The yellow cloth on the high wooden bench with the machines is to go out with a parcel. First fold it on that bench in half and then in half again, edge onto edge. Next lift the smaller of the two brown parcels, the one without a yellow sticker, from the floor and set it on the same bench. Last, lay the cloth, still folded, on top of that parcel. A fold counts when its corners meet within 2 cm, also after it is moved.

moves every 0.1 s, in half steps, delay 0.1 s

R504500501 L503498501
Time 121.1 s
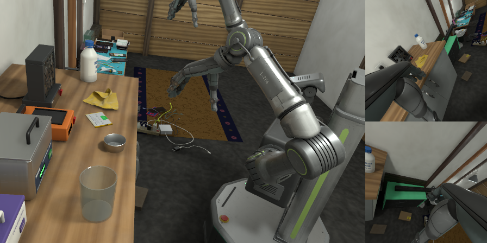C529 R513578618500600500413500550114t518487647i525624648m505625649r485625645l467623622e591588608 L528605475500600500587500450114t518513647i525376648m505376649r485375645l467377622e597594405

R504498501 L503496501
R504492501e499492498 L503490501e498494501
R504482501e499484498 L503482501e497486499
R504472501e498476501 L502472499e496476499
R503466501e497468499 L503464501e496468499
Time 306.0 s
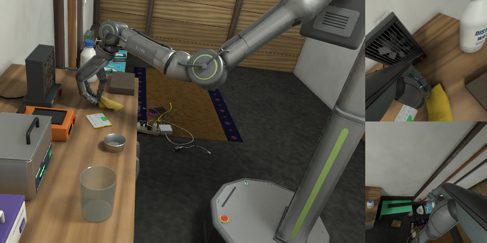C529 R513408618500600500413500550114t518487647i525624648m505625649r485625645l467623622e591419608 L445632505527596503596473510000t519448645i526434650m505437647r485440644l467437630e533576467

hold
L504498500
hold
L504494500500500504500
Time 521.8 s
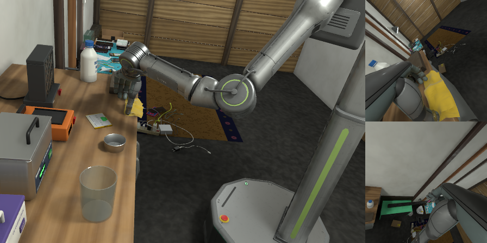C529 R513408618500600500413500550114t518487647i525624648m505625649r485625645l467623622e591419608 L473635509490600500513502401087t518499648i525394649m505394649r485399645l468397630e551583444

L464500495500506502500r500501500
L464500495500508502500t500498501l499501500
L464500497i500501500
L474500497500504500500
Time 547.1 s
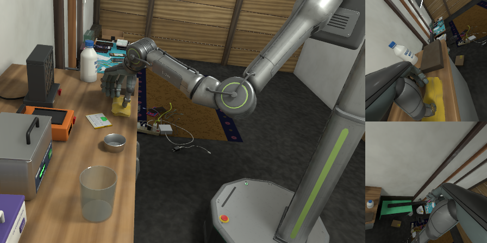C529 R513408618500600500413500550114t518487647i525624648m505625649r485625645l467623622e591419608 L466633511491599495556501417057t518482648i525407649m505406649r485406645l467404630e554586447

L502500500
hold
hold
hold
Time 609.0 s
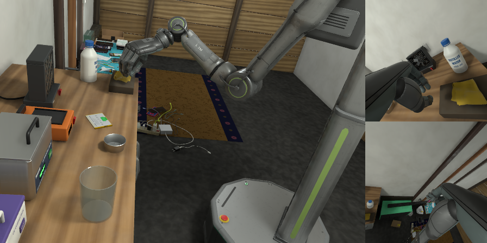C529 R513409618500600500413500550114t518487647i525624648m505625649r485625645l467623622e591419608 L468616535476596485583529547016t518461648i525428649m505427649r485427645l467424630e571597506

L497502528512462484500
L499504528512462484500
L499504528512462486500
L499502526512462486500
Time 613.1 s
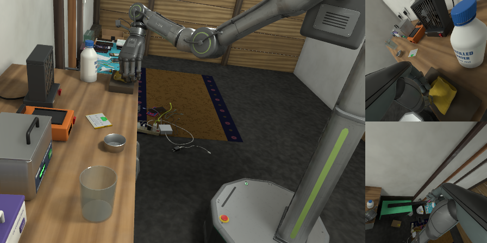C529 R513408618500600500413500550114t518487647i525624648m505625649r485625645l467623622e591419608 L467627550513599511524486596016t518461648i525429649m505427649r485427645l467424630e537572520

Li500497501
hold
Li500496501
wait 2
L506506500
L506506500496500500500i501495501
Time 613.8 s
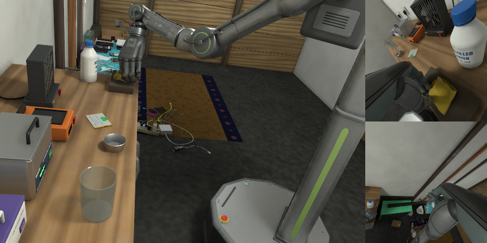C529 R513408618500600500413500550114t518487647i525624648m505625649r485625645l467623622e591419608 L467627550513598511524486596016t518461648i525428649m505427649r485427645l467424630e536572520

L506504500494500500500
hold
L504504500
Li500495502
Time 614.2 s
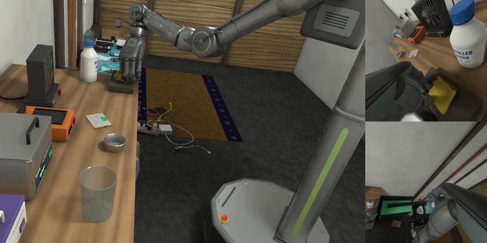C529 R513408618500600500413500550114t518487647i525624648m505625649r485625645l467623622e591419608 L467628550513599509524489596016t518461648i525428649m505427649r485427645l467424630e537571521

hold
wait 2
Lt500499500i500499501m500502500r500502500l500502500
Lt500496500i500504500m500506499r500506500l500505500
Li500505500m500506500l500505500
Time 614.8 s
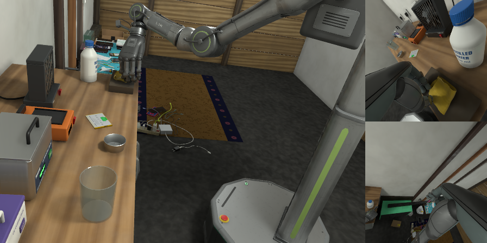C529 R513408618500600500413500550114t518487647i525624648m505625649r485625645l467623622e591419608 L467627550513599508524489596014t518461648i525429649m505428649r485428645l467425630e536571521

L506504500t500496500i500505500m500505500r500506500l500505500
Lt500496500i500504500m500505500r500506500l500505500
Li500503501m500505500r500506500l500505500
Lt500496500i500504500m500505500r500506499l500505500
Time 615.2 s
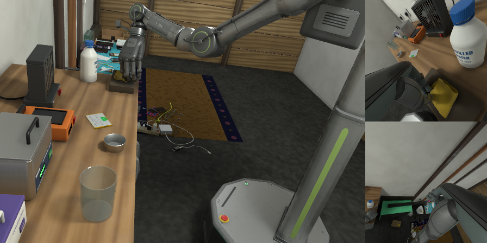C529 R513408618500600500413500550114t518487647i525624648m505625649r485625645l467623622e591419608 L467628550513599508524489597002t518456648i525436649m505436649r485436645l467432630e537571521

L504504500t500496500i501504500m500505500r500506499l500505500
L504504500t500496500i501505499m500505499l500505500
Lt500495500m500504500r500502500l500505500
Lt500494500l500503500
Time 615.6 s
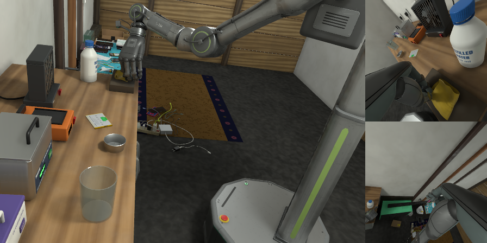C529 R513408618500600500413500550114t518487647i525624648m505625649r485625645l467623622e591419608 L467628550513599508524489596000t518454649i526441649m505442649r485443644l467438630e537571521

L504504500t500492499
Lt500493498i499501500m500502499
Lt501485495i499506498m500504498
L504504500t502478491i498510496m501505497
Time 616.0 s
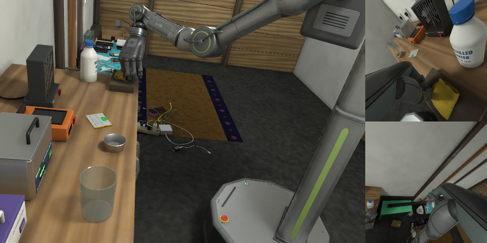C529 R513408618500600500413500550114t518487647i525624648m505625649r485625645l467623622e591419608 L467628550513599509524488596000t518452649i525441649m505443649r485443644l467440630e537571521

Lt503476491i499511496m501505497
Lt503477491
hold
hold
L504504500
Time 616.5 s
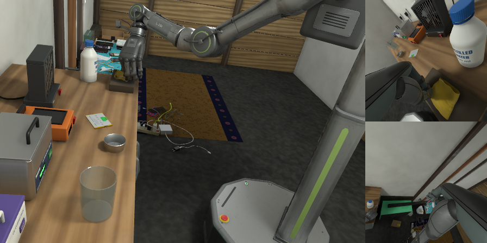C529 R513408618500600500413500550114t518487647i525624648m505625649r485625645l467623622e591419608 L467628550513599509524488596000t517450648i526442649m505444649r485443644l467440630e537571521

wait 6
L504502500498500500500t504467485i497516493m501508496
L504498500t506459479i497521490m501510494
Lt506459478m501511494
Lt506459478
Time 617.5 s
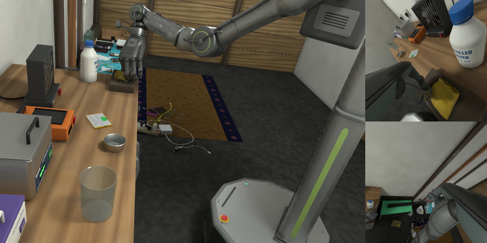C529 R513409618500600500413500550114t518487647i525624648m505625649r485625645l467623622e591419608 L467628550513599508524489597000t517449648i524441649m507443649r485443644l467440630e537571522

Li498523489
hold
hold
Lt505459478
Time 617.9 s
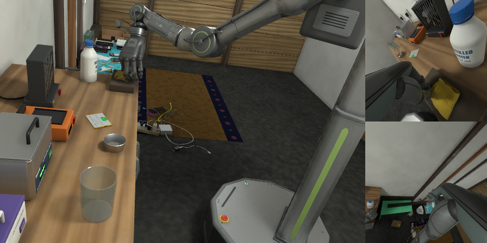C529 R513408618500600500413500550114t518487647i525624648m505625649r485625645l467623622e591419608 L467628550513599508524489597000t519449648i526441649m509443649r485443644l467440630e537571522

L502498500t504461479i497521490m497511494r500499500l500499500
L502496500t502475488i498511495m496503497r500495501l499495500
Lt500499497i499496499m497492499r500491500l499488501
L504494500498500502500t500513500i500488500m498486500r500486500l499485500
L504494500t500514501i500486501m499490501r500488500l500490500
L504492500i500490500m499491500l501494499
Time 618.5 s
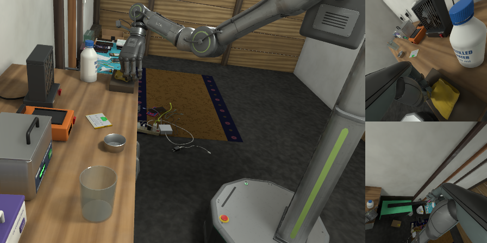C529 R513408618500600500413500550114t518487647i525624648m505625649r485625645l467623622e591419608 L467628550513599507524490597000t518451647i525436649m506436648r485434645l466429631e537571522

L504490500m499495500
L504488500500502500500
L502486500500506500500
L502482500500510502500i500501500
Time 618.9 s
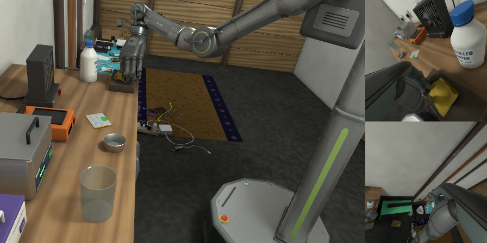C529 R513408618500600500413500550114t518487647i525624648m505625649r485625645l467623622e591419608 L467626550512599507524490597018t518462648i525426649m505426649r485426645l468423630e537571522

L504480500498512504500
hold
L504490500
hold
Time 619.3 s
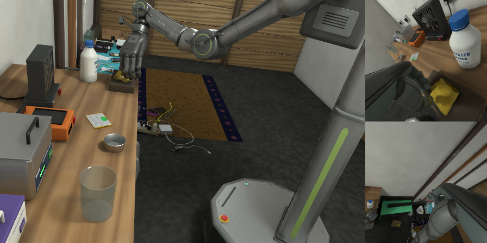C529 R513408618500600500413500550114t518487647i525624648m505625649r485625645l467623622e591419608 L467624550512599506530491595018t518462648i525427649m505426649r485426645l468423630e539573521

L502496500
hold
hold
L506490500500510504500
L510482498498522510500
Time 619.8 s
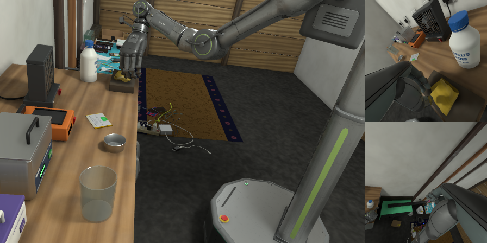C529 R513408618500600500413500550114t518487647i525624648m505625649r485625645l467623622e591419608 L467624550511599505530492595018t518462648i525427649m505426649r485426645l468423630e539573521

L514476496498532512500
L516474494496538514500
L516474492498542512500
L518476491498542512500
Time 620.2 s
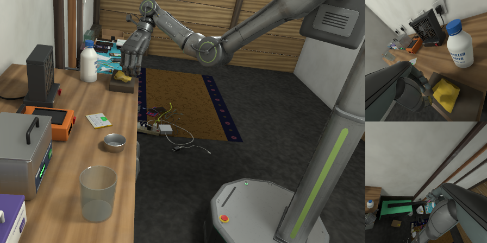C529 R513408618500600500413500550114t518487647i525624648m505625649r485625645l467623622e591419608 L468620550506600503545495589018t518462648i525427649m505426649r485426645l468423630e545579520

L518478489498542510500
L518482491498538508500
L514486492498528506500
hold
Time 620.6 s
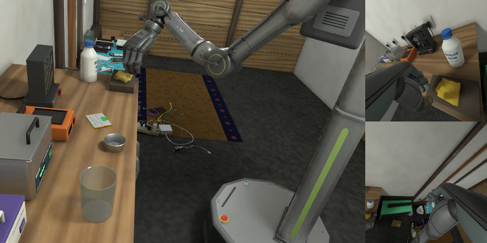C529 R513408618500600500413500550114t518487647i525624648m505625649r485625645l467623622e591419608 L471617548501600501566499575018t518462648i525427649m505426649r485426645l468423630e554586516

hold
hold
hold
Lt501491500i500491500m500491500r500491500l500487500
Li499489501m500490500r501488501l502489501
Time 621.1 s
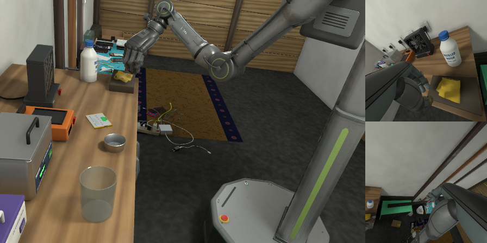C529 R513409618500600500413500550114t518487647i525624648m505625649r485625645l467623622e591419608 L471616547499600500570500571018t518462648i525427649m505426649r485426645l468423630e556588515

Li499483503m501484504r501486502l501485500
Li500483502m501483504r501486501l502485498
Li501483501m500483503r500487500l501485498
Li501483500m500482502r500488499l500485497
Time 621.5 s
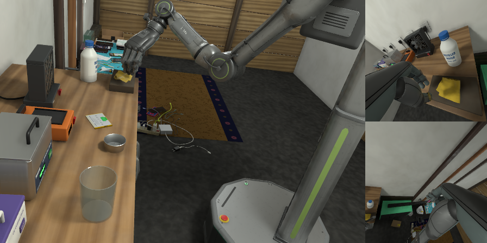C529 R513408618500600500413500550114t518487647i525624648m505625649r485625645l467623622e591419608 L471616547499600500570500571027t519454648i524408652m505409653r486410647l469405630e556588515

Li501483499m500482501r499488499l498486496
Li501483497m500482499r499490499l497487496
Li501483496m500482498l498491497
Li501483495m500482497l499494498
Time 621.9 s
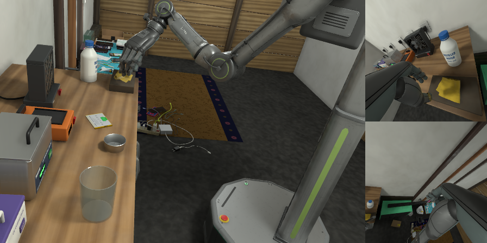C529 R513408618500600500413500550114t518487647i525624648m505625649r485625645l467623622e591419608 L471616547499600500570500571050t519453648i526386650m505385654r485394645l468386625e556588515

Li501483494m500482496l499495498
Li501484493m500482495l499496498
Li501485493m500483494l499496498
Li501486492m500484493
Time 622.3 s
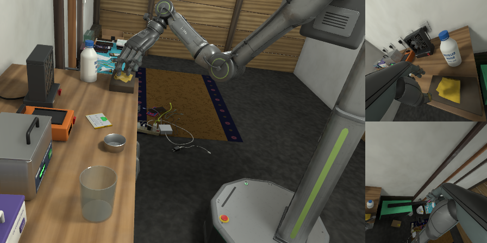C529 R513408618500600500413500550114t518487647i525624648m505625649r485625645l467623622e591419608 L471616547499600500570500571073t519453648i527364643m505362649r485392645l466379623e556588515

L500502510504500504500m500488494
L491508528512500512500l500498499
L487518544519498519500m500498498
L483526550523498523500
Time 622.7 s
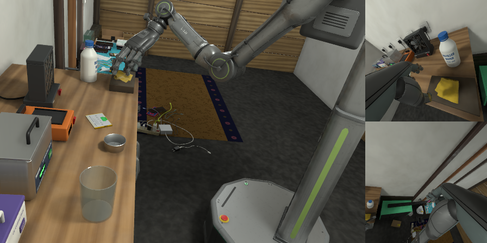C529 R513408618500600500413500550114t518487647i525624648m505625649r485625645l467623622e591419608 L470617549497600502570500571088t519453648i528350635m505345642r485392645l465376621e557588516

L485534546521498523500l500499499
L489538534515498518500
L493534522510498512500l500499500
Ll500501501
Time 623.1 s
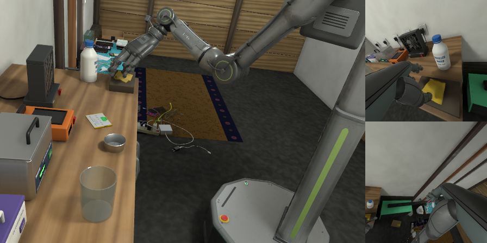C529 R513408618500600500413500550114t518487647i525624648m505625649r485625645l467623622e591419608 L467622557485598514570500572088t519453648i528350635m505345641r485392645l466374620e561590517

Ll499500500
L502500502502500502500l499499499
hold
Ll501500500
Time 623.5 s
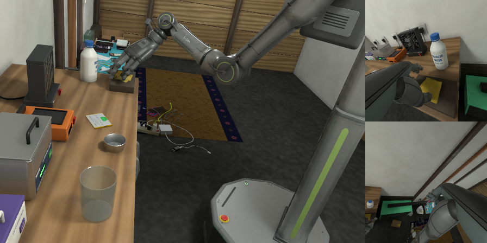C529 R513408618500600500413500550114t518487647i525624648m505625649r485625645l467623622e591419608 L466625559482597516569501572088t519453648i528350635m505345641r485392645l465374620e562590517

Ll501501501
L502500502
L502504504l499499500
L502506504
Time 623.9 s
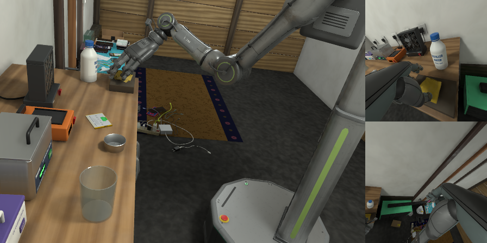C529 R513408618500600500413500550114t518487647i525624648m505625649r485625645l467623622e591419608 L466626559482597516569501572088t519453648i528350635m505345641r485392645l465374620e562590517

L502506502
L504504500
Ll500499499
hold
